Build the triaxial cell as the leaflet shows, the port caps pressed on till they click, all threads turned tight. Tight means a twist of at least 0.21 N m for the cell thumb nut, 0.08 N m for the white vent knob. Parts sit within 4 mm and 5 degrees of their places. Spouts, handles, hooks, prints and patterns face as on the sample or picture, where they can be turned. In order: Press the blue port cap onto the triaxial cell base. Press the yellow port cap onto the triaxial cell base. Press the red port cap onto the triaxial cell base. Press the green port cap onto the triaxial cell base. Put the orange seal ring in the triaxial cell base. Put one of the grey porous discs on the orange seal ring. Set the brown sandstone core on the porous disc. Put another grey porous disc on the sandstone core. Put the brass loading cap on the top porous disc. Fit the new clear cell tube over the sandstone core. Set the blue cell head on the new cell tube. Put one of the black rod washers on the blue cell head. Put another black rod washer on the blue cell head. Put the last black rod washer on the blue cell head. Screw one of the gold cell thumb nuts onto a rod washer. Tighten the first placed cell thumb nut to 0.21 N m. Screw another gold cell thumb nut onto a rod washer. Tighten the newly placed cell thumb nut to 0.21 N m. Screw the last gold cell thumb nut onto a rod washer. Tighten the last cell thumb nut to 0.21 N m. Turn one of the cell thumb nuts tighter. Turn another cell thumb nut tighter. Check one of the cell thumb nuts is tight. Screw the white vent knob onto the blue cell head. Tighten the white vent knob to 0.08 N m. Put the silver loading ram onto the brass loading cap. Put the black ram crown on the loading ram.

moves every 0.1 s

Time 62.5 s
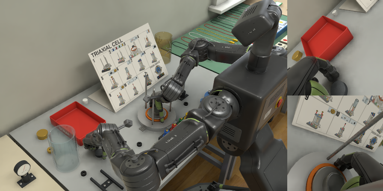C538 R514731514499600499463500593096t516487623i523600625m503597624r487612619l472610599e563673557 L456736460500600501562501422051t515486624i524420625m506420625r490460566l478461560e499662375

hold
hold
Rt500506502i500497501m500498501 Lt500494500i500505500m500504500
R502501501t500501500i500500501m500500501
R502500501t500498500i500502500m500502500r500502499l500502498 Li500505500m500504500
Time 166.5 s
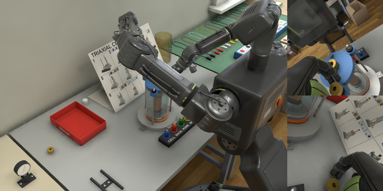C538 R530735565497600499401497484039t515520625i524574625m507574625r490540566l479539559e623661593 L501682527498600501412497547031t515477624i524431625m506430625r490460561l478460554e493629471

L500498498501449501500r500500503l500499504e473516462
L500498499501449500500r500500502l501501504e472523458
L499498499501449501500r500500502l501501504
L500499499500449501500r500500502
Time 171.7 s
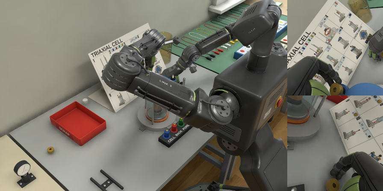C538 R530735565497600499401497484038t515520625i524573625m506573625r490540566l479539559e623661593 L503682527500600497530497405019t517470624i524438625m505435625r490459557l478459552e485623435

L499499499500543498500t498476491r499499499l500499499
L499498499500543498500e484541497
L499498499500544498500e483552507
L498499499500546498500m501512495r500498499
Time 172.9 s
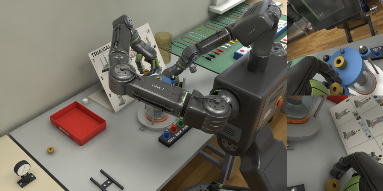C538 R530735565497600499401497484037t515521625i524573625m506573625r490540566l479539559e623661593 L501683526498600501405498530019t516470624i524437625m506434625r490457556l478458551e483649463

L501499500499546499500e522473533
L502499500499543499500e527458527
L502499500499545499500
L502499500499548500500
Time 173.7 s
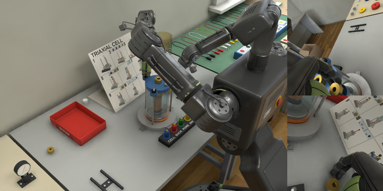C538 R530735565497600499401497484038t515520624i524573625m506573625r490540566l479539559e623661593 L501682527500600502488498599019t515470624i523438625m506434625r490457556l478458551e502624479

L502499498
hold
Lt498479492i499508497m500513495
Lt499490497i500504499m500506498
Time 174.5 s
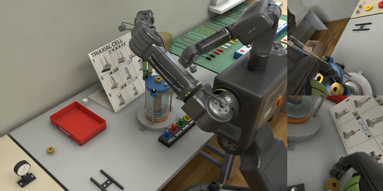C538 R530735565497600499401497484038t515520624i524573625m506573625r490540566l479539559e623661593 L502682527500600502477498597027t515474624i524434625m506430625r490457556l478458551e502624479

L501498498500472501500m500499500
L500499499500463501500t500501500i500498500m500501500r500501502l500501501e484516492
L500499499500455500500t500501500i500498500r500502504l500502504
L500499498500450500500r500504505l501503504e476513476
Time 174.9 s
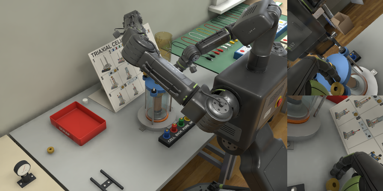C538 R530735565497600499401497484038t515520624i524573625m506573625r490540566l479539559e623661593 L502682527499600501426498567030t515476624i523431625m506431625r490458558l478460553e496629475

L501498498500449501500r500502506l501501505
L501499498500449501500r500500504e474512463
L501498498500449501500i501499500r500499503l501500503e472520458
L500498498500449501500r500500502l500500502e476518455
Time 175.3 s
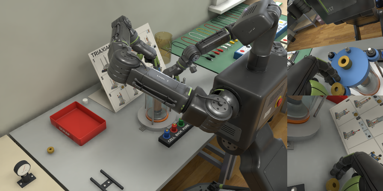C538 R530735565497600499401497484038t515520624i524573625m506573625r490540566l479539559e623661593 L502682527498600499400498496030t515476624i524431625m506431625r490459564l479461558e485634459

L499498499501449501500r500500502l500500502
L500499499501449501500m500499500r500500502l500500502
L501499499500449501500e499483458
L501499499500449501500
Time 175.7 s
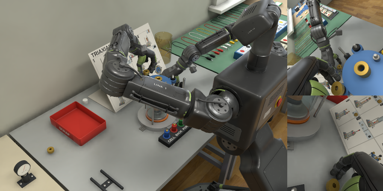C538 R530735565497600499401497484038t515520624i524573625m506573625r490540566l479539559e623661593 L501682527499600498431498427031t515476624i524430625m506430625r490459566l478461560e481632440

L501498499501450501500e512468471
L501499500501453501500
L501498500500457501500e526455493
L502499500500459501500
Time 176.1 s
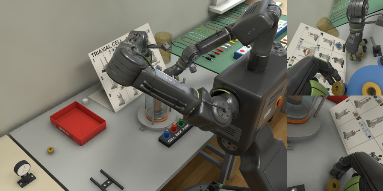C538 R530735565497600499401497484038t515520624i524573625m506573625r490540566l479539559e623661593 L501682527499600498492498400031t515476624i524430625m506430625r490459566l479461560e489616432

L502499501500459501500e548444515
L502499500500459501500
L501498500500458501500e562455531
L501498500501457501500e548472530
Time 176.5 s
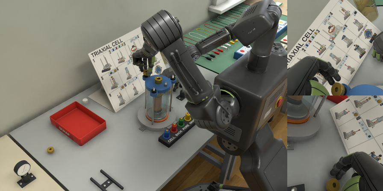C538 R530735565497600499401497484038t515520624i524573625m506573625r490540566l479539559e623661593 L502681527500600498551498414031t515476624i524430625m506430625r490459566l479461560e512594441

L500499500501456502500e526489527
L499499500501453501500e507502527
L500499500501450501500e494512530
L501499500501449501500e486519534
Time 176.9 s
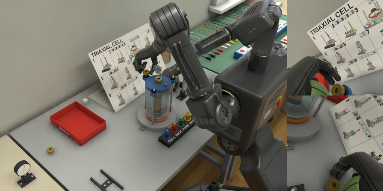C538 R530735565497600499401497484038t515520625i524573625m506573625r490540566l479539559e623661593 L502681527500600499595499469031t515476624i524430625m506430625r490459566l479461560e517593453

L502499500501450501500e482525536
L502499499501449500500e479532536
L501500498501449500500e478537535
L500501497500449500500
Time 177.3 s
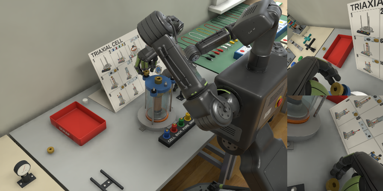C538 R530735565497600499401497484038t515520624i524573625m506573625r490540566l479539559e623661593 L502681528501600501590499544031t515476624i524430625m506430625r490459566l479461560e509606468

L499501497499449500500
L500500497500449500500
L501500497500451501500
L500500497500459501500
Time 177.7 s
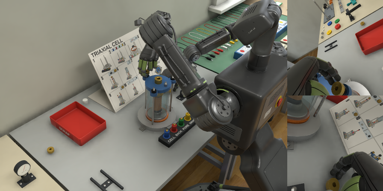C538 R530735565497600499401497484038t515520624i524573625m506573625r490540566l479539559e623661593 L502682527500600501536499593031t515476624i524430625m506430625r490459566l479461560e510613479

L499500498500470500500e502508510
L499499498500484500500
hold
hold
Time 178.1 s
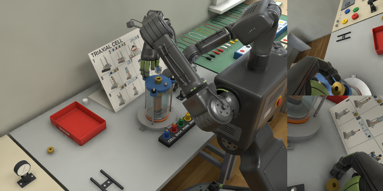C538 R530735565497600499401497484038t515520625i524573625m506573625r490540566l479539559e623661593 L502682527500600501515499599031t515476624i524430625m506430625r490459566l479461560e511615481

hold
L498500498500502500500t500496500i500504500m500504500
L497500498500503500500
L498499498501507500500i500504500m500504500
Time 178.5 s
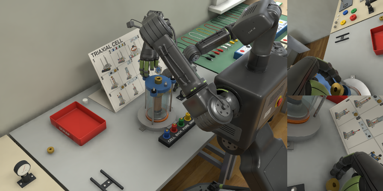C538 R530735565497600499401497484038t515520625i524573625m506573625r490540566l479539559e623661593 L501682527500600501519499598025t515473624i524433625m506433625r490459566l479461560e510615481

L500499499501512499500t500501500i500504500m500504500
Rt500501500 L501499499500521499500i500504500m500502500
L500499499500530499500i500505500m500499500
L500499499500540499500i499500500m500501500
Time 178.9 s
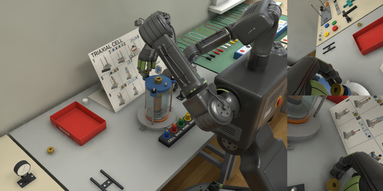C538 R530735565497600499401497484038t515520625i524573625m506573625r490540566l479539559e623661593 L501682527502600500554499584024t515475624i524437626m506434625r490459566l479461560e510613478

L501499500500547499500t501490498i499504498m500505498r500500499l500500499e489493480
L501498500500550499500t502480495i498508497m500510497r500500497l501500497
L501499499500551498500t502475492i498512496m500512495
L501499499500551498500r500500497l501499497e483494467
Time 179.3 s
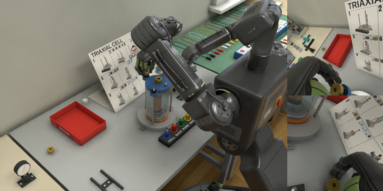C538 R530735565497600499401497484038t515521625i524573625m506573625r490540566l479539559e623661593 L502682527502600498597498523020t516471624i524437625m506436625r490459563l479461557e504610467

L501498499500550499500i498513496m500512495r500500497l501500497
L501498499500550499500t501477492i498512496
L500499499500550498500r500500497l500500498e474511458
L501499498500550498500l500500498
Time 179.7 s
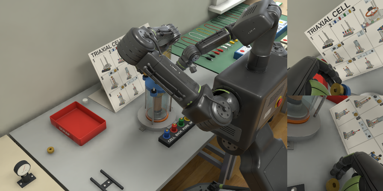C538 R530735565497600499401497484038t515521625i524573625m506573625r490540566l479539559e623661593 L502682527502600496586497449020t516472624i524438625m506436625r490460560l479461554e495611451

L501498498500550499500r500499497l500500498
L501499498500549499500e478525463
L501499498500547498500r500499498l500499498
L501499498499545498500
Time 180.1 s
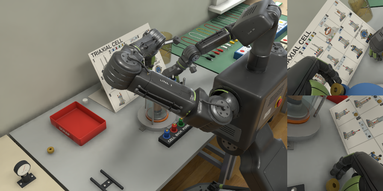C538 R530735565497600499401497484037t515521625i524573625m506573625r490540566l479539559e623661593 L502682527500600496531496405020t516471624i524438625m506436625r490459557l479460552e485622435

L500499498499543498500
L500498498500543498500t500476491r499499499l500499499e483541496
L500498498500545498500e482552507
L500498498499547498500
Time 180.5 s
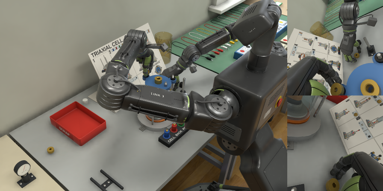C538 R530735565497600499401497484037t515521625i524573625m506573625r490540566l479539559e623661593 L502682526498600497465496406020t517471624i524437625m506436625r490458556l478459551e478639433

L500498498499549498500
L500498498499551498500t498477492r500499499l500499500
L499498498499551498500
L499498498499551499500
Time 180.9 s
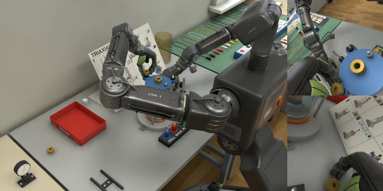C538 R530735565497600499401497484037t515521625i524573625m506573625r490540566l479539559e623661593 L502682526498600498411497455020t516471624i524437625m506435625r490457556l478458551e477649445

L499499498499552499500e512499546
L499499498499552499500
L500498499499552499500e519495546
L500499499499551499500e521485541
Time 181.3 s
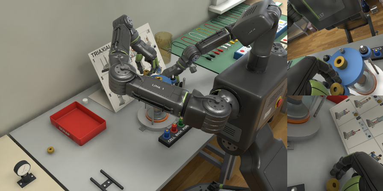C538 R530735565497600499401497484038t515521625i524573625m506573625r490540566l479539559e623661593 L502683526498600501405498530020t515471624i524437625m506435625r490457556l478458551e483649464

L500499499498547500500e524470533
L501499499498543500500e528457528
L501499499499544500500e534451524
L500499499499548499500
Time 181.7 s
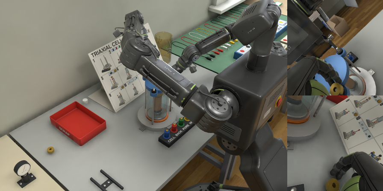C538 R530735565497600499401497484037t515521625i524573625m506573625r490540566l479539559e623661593 L501683526499600502445498583020t515471624i524438625m506435625r490457556l478458551e494632475

L500499499499545499500
Rt500499500 L500499499499537499500
L500499498500524499500
hold
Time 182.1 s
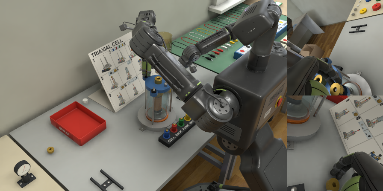C538 R530735565497600499401497484038t515520624i524573625m506573625r490540566l479539559e623661593 L501683527500600501488499599020t515471624i524438625m506435625r490457556l478458551e502624480

L501499498500502500500
hold
Rt500503500i500498500m500498500 Lt500479493i499510497m500511496
Rt500505500i500495500m500495500 Lt500490498i499505499m500505499
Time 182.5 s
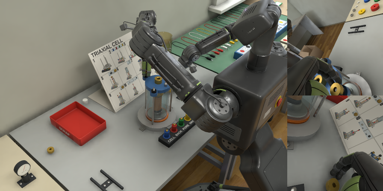C538 R530735565497600499401497484036t515521625i524572625m506572625r490540566l479539559e623661593 L501683527500600501489499599020t515471624i524438625m506435625r490457556l478458551e502624480

Rt500505500 L501498498t500501500i500499500m500499500
Rt500505500i500495500m500495500 Lt500502500i499497500m500497500
Rt500505500i500495500m500495500 L500498498t500504500i500496500m500495500
Rt500505500i500495500m500495500 L500497498t500507500i500491500m500492500r500501502l500501501
